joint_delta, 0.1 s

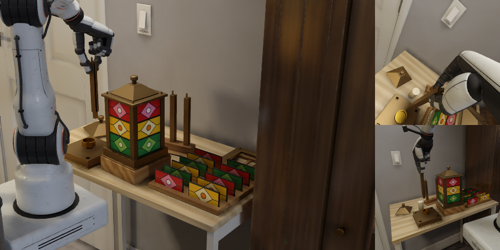R joints -45 -13 116 -46 57 37, 457 300 314, 4 0 -100, 99 14 4, 3, tips 22 50 176, 23 83 177, 10 64 89, -14 61 80, -31 59 72. Torso joints 477. Base. Camera -649 -1172 850, 68 63 -38, 69 -73 1

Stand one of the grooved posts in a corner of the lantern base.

R409496548434524631497t501513496i502488496m500500500r499500500l501500500 B500500500
